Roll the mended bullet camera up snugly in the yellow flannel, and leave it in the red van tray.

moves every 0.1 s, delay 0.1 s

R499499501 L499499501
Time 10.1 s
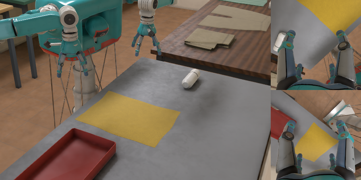C530 R440657552500600501558499582126t500427623i572500623m500572623r428500623e369615537 L514658609500600500442500418126t500573623i573500623m500427623r427500623e542613675

B501500495
B502500483
R500499500 B504500466
R498498500 L498498500 B506499451
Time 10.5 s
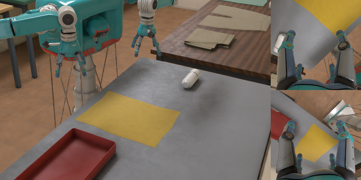C530 R435657552500600501562499579126t500427623i572500623m500572623r428500623e364616540 L512658605500600500439500421126t500573623i573500623m500427623r427500623e543613670

R498499499 B508497441
L500499498 B509496435
B510494434
B509491442
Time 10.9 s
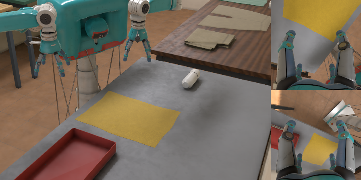C530 R414657553500600501576499564126t500427623i572500623m500572623r428500623e342615557 L500658588500600500424500435126t500573623i573500623m500427623r427500623e544613645

B508489453
B507487463
B506486472
L500499501 B504484486
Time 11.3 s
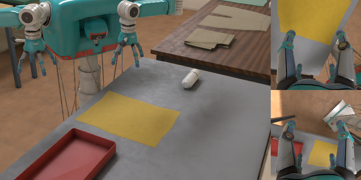C530 R402657555501600501584499555126t500427623i572500623m500572623r428500623e332615568 L492658579500600500416500445126t500573623i573500623m500427623r427500623e543613631

R501499501 L501499502
R501498502
hold
hold
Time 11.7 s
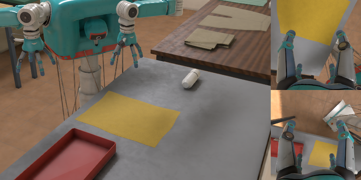C530 R403657555501600501584499554126t500427623i572500623m500572623r428500623e332616567 L493658580500600500416500446126t500573623i573500623m500427623r427500623e544613631

hold
hold
L515503512500502500500t500497500i497500500m500503500r503500500 B500500500
L532508523500503500500t500492503i488500504m500512504r512500504
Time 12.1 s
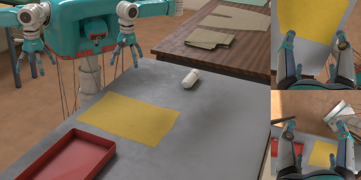C530 R402658555501600501584499554126t500427623i572500623m500572623r428500623e332616568 L495659581500600500415500447126t500572623i572500623m500428623r428500623e546614632

L543511532500504500500t500497500i497500500m500503500r503500500
L549513534500505500500t500493502i489500503m500511503r511500503
L551514535500505500500t500484503i475500503m500525503r525500503
R500499501 L550513537500505500500t500499500i497500500m500503500r503500500
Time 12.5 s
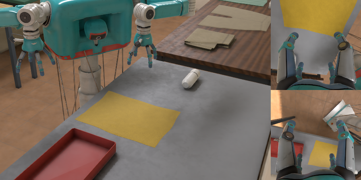C530 R402657555501600501584499554126t500427623i572500623m500572623r428500623e332616568 L516665594500600499412500452109t500563626i559500626m500441626r441500626e564618648

L550513537501505500500t500493501i489500501m500511501r511500501
L551514536501505500500t500511497i517500496m500483496r483500496
L551514535500505500500t500508497
L550514536500505500500
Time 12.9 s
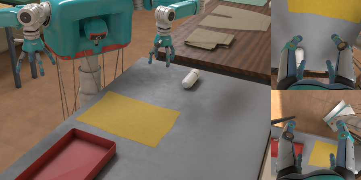C530 R403657555501600501584499554126t500427623i572500623m500572623r428500623e332616567 L538672609500600499409499459115t500565625i562500625m500438625r438500625e578621671

L550513536500505500500
L550513536500505500500
L550514536501505499500
L549515534501505499500
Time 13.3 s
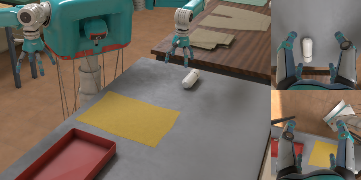C530 R403657555501600501584499554126t500427623i572500623m500572623r428500623e332616567 L561678624500600500406500466124t500569623i569500624m500431624r431500624e582621693

L541520528500504500500
L530524522500503500500
L515526512
L505523504e501506501
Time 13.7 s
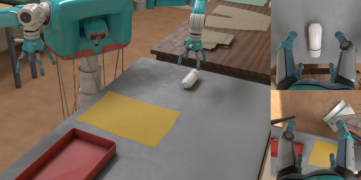C530 R403657555501600501584499554126t500427623i572500623m500572623r428500623e332616567 L575688633500600500404500471124t500569623i569500624m500431624r431500624e582623704

L499513500
L499503500
hold
hold
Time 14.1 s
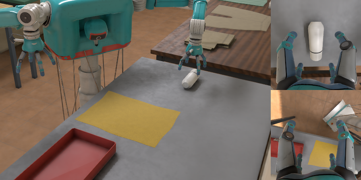C530 R403657555501600501584499554126t500427623i572500623m500572623r428500623e332616567 L574692633500600500404500471124t500569623i569500624m500431624r431500624e582624704

hold
hold
L500497500
hold
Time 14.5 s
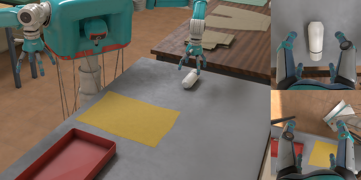C530 R403657555500600501584499554126t500427623i572500623m500572623r428500623e332616567 L575692633500600500404500471124t500569623i569500624m500431624r431500624e582624704

hold
hold
L500511502t500493501i496500500m500504500r504500500
L500524503
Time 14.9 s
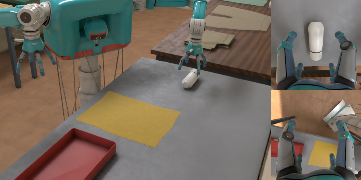C530 R403657555501600501584499554126t500427623i572500623m500572623r428500623e332616567 L575693633500600500404500471122t500568623i568500624m500432624r432500624e582624704

L499531503t500495500
L499531502t500498499i496500499m500504499r504500499
L499526501
L500521501t500499500i496500500m500504500r504500500
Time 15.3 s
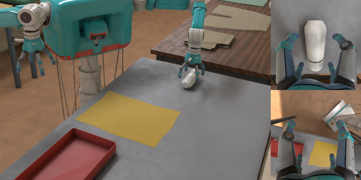C530 R403657555501600501584499554126t500427623i572500623m500572623r428500623e332616567 L575707634500600500404500470111t500562623i562500623m500438623r438500623e582631702

L500511501t500498500i495500500m500505500r505500500
Lt500497500i495500500m500505500r505500500
Lt500497500i495500500m500505500r505500500
Lt500497500i495500500m500505500r505500500
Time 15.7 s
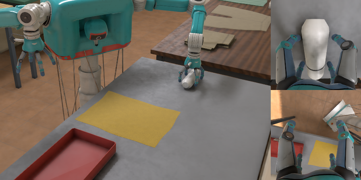C530 R403657555501600501584499554126t500427623i572500623m500572623r428500623e332616567 L575710634500600500404500470103t500559623i557500623m500443623r443500623e582632702

Lt500497500i495500500m500505500r505500500
Lt500497500i495500500m500505500r505500500
Lt500496500i495500500m500505500r505500500
Lt500496500i495500500m500505500r505500500
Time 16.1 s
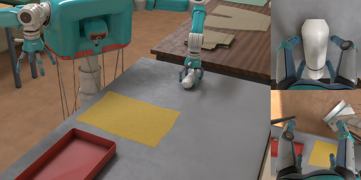C530 R403657555500600501584499554126t500427623i572500623m500572623r428500623e332616567 L575710634500600500404500470094t500556623i552500623m500448623r448500623e582632702

Lt500496500i495500500m500505500r505500500
Lt500496500i495500500m500505500r505500500
Lt500496500i495500500m500505500r505500500
Lt500496500i500500501m500505500r505500500
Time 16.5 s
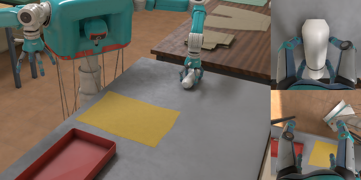C530 R403657555500600501584499554126t500427623i572500623m500572623r428500623e332616567 L575710634500600500404500470085t500551623i547500623m500453623r453500623e582632702

Lt500496500i501500500m500499500r501500500
Lt500496500m500499500
Lt500496500
Lt500495500
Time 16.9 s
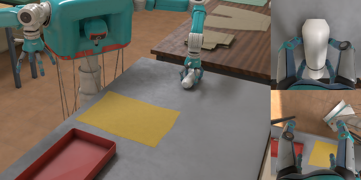C530 R403657555501600501584499554126t500427623i572500623m500572623r428500623e332616567 L575710634500600500404500470081t500547623i548500623m500452623r453500623e582632702

Lt500498500i496500500m500505500r505500500
L500499500t500494499i489500499m500512499r511500499
Lt500490499i483500498m500518498r517500498
Lt500489499i484500498r517500498
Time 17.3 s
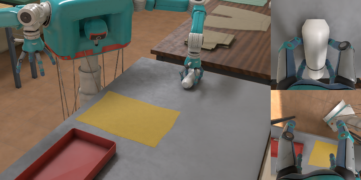C530 R403657555500600501584499554126t500427623i572500623m500572623r428500623e332616567 L575710634500600500404500470077t500545623i546500623m500454623r455500623e582632702

hold
hold
Rt500508500i492500500m500492500r508500500 L496480497
Rt500512500i488500500m500488500r512500500 L490464491
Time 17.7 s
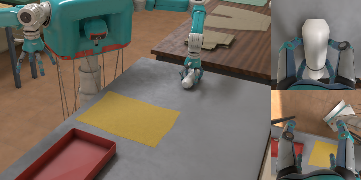C530 R403657555500600501584499554126t500429623i571500624m500571624r429500624e332616567 L574707633500600500404500470077t500544623i546500623m500455623r456500623e582631702

Rt500511500i489500500m500489500r511500500 L478466478
Rt500509499i490500499m500490499r510500499 L466478467
R499499500t500506500i490500500m500490500r510500500 L460489460
Rt500505500i489500500m500489500r511500500 L459495459e495508452
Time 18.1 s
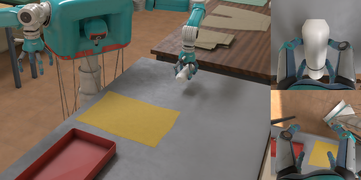C530 R403657555500600501584499554101t500443623i556500623m500556623r444500623e332616567 L561697621500600500404500471076t500544623i546500623m500455623r456500623e582632689

Rt500505500i488500500m500488500r512500500 L457498459
Rt500506500i489500500m500489500r511500500 L457498459
Rt500508500i489500500m500489500r511500500 L457498459
Rt500508500i488500500m500488500r512500500 L457497458
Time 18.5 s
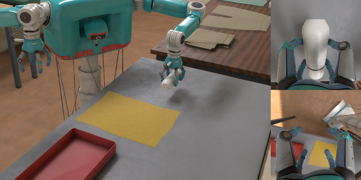C530 R403657555500600501584499554081t500449623i544500623m500544623r456500623e332616567 L542697603500600501404500470076t500544623i546500623m500455623r456500623e575636667

Rt500509500i495500500m500495500r505500500 L457498458
Rt500508500i495500500m500495500r505500500 L457498459
Rt500511500i497500500m500497500r503500500 L457498459
Rt500505499i489500498m500489498r511500498 L457497459
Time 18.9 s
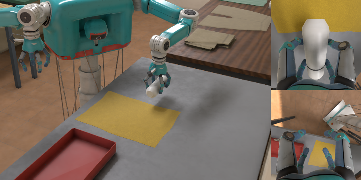C530 R403657555500600501584499554064t500460623i537500624m500537624r463500624e332616567 L523698585500600501404500470076t500544623i546500623m500455623r456500623e562638646

Rt500502500i498500500m500498500r502500500 L457497459
Rt500505499i493500498m500493498r507500498 L457498459
Rt500503500i503500500m500503500r497500500 L457498459
Rt500502500 L460500461499501500500
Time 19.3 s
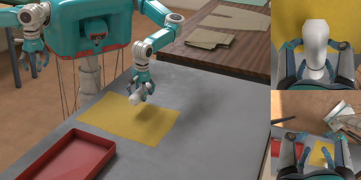C530 R403657555500600501584499554052t500466623i531500622m500531622r469500622e332616567 L504698568500600501404500470076t500544623i546500623m500455623r456500623e541638630

Ri504500501m500504501r496500501 L468510470
L478520480
L489521489
L495517495m499516498
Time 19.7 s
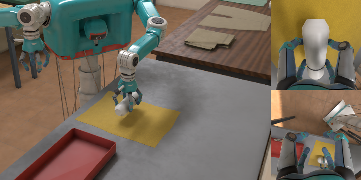C530 R403657555500600501584499554056t500465623i534500623m500534623r466500623e332616567 L493705558500600501404500471076t500544623i546500623m500455623r456500623e523641623

L498513499m499516498
L499509501m499516498
L501504501m499516498
Lm499516498
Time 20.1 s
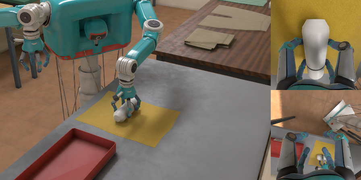C530 R403657555500600501584499554056t500465623i534500623m500534623r466500623e332616567 L493710558500600500404500471076t500544623i545500623m500455623r456500623e521643623

Lm498516498
Lm498516498
Lm498516498
Lm498516498
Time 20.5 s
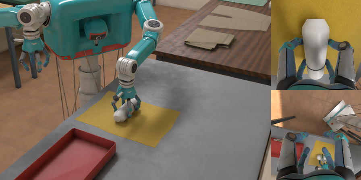C530 R403657555500600501584499554056t500465623i534500623m500534623r466500623e332616567 L493710558500600500404500471076t500544623i545500623m500455623r456500623e522643623

R500498501 Li485499499m498516498
R500497501 Li485499499m498516498r516499498
Li485499499m498516498r516499498
Li485499498m498516498r516499497
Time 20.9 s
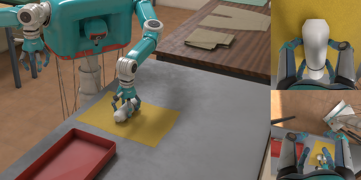C530 R403657555501600501584499554056t500465623i534500623m500534623r466500623e332616567 L493710558500600500404500471076t500544623i545500623m500455623r456500623e522643623

Li485499498m498515498r516499498
Li485499498m498515498r516499498
Lt500495499i493500499m499508499r508500499
L500498500t500501500i500500501m500501500r500500501
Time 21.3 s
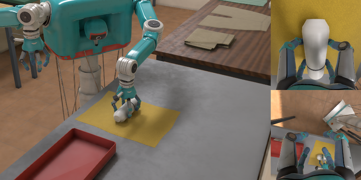C530 R403657555501600501584499554056t500465623i534500623m500534623r466500623e332616567 L493710558500600500404500471077t500545623i546500623m500455623r456500623e522643623

L500497500t500502500i501500500m500499500r498500500
Lt500502500i503500500m500497500r498500500
L499490501t500503500i504500500m500496500r497500500
L499478501t500507500i507500500m500493500r493500500
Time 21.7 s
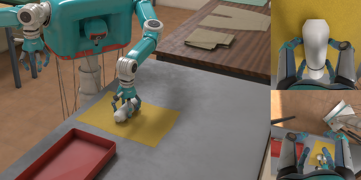C530 R403657555500600501584499554056t500465623i534500623m500534623r466500623e332616567 L493708558500600500404500471083t500548623i549500624m500451623r453500623e522643623

L500468500t500506500
L499464500t500504500i503500500m500497500
R499499501 L499465501t500501500r499500499
L500470501
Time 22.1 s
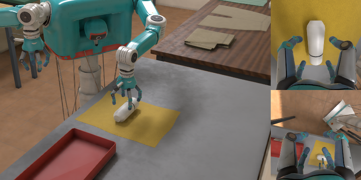C530 R403657555500600501584499554056t500465623i534500623m500534623r466500623e332615567 L493694558500600500404500471093t500553623i553500624m500447623r447500623e525635623

L500479501
L500490500
hold
L499499501i499500499
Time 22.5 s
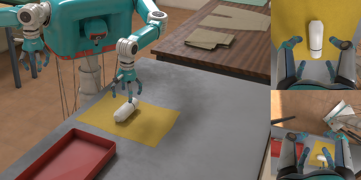C530 R403657555500600501584499554056t500465623i534500623m500534623r466500623e332615568 L493689558500600500404500471093t500553623i553500624m500447623r448500623e526632623

hold
hold
hold
B500500501
B500500511
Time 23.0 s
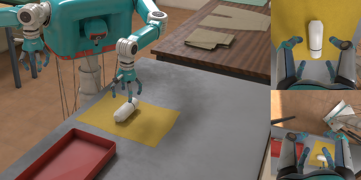C530 R403657555500600501584499554056t500465623i534500623m500534623r466500623e332615568 L493689558500600500404500471093t500553623i552500623m500447623r448500623e526632623

B500500528
R501499501 B500500545
L501499501 B500502554
B500503557
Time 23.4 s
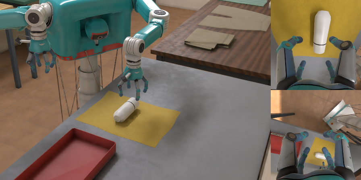C530 R415657551501600501577499563056t500465623i534500623m500534623r466500623e343616555 L504689564500600500408500461093t500553623i552500623m500447623r448500623e530632632

B500505550
B500507536
B500508517
hold
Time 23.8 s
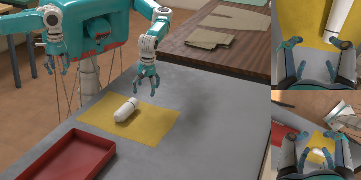C530 R427657548500600501570499571056t500465623i534500623m500534623r466500623e356616544 L515689571500600500413500451093t500553623i552500623m500447623r448500623e533632641

R498498501 L498498500
hold
hold
hold
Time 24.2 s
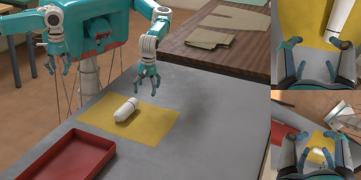C530 R428657548500600501570499572056t500465623i534500623m500534623r466500623e356616544 L515689570500600500413500451093t500553623i552500623m500447623r448500623e533632641

hold
hold
R507512502500489500500 L488500508500502500500t500492500i492500500m500507500r509500500 B500500500
R515526502500478500500 L475502516500504500500t500488500i487500500m500512500r513500500
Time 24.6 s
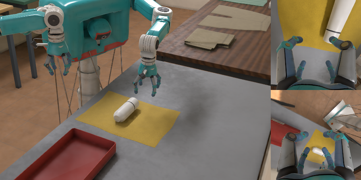C530 R429659548500600501566499576056t500465623i534500623m500534623r466500623e358618542 L513689571500600500412500452091t500552623i551500623m500448623r449500623e534632641

R521533502500473500500 L467505522500505500500i487500500m500512500r513500500
R520533504499472500500 L460503526500506500500t500493500i488500500m500512500r512500500
R519534505499471500500 L456503528500506500500i495500500m500505500r505500500
R520535503500471500500 L458505527500506500500t500496500i495500500m500505500r505500500
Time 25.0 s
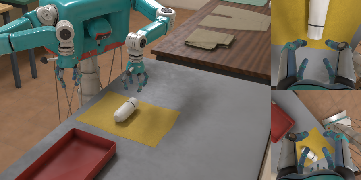C530 R438674549500600501529500596056t500465623i534500623m500534623r466500623e367632537 L497691582500600499409500459066t500540623i537500623m500461623r463500623e537635643

R521535502500471500500 L459505527500506500500t500495500m500504500
R520534503499471499500 L458505527501506500500t500495500m500504500
R518534504499471499500 L461509525501506500500t500494499i491500498m500510498r509500498
R516535503500473500500 L466515522500506501500t500498500i499500500m500502500r501500500
